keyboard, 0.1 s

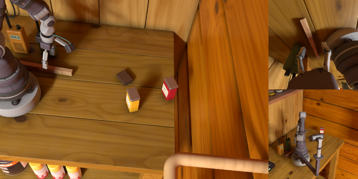R -240 769 659, -15 99 4, -20 1 -98, 51. Camera 1731, 6 82 58, 100 -7 0

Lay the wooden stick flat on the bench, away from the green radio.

> a4 f9 w3 q1
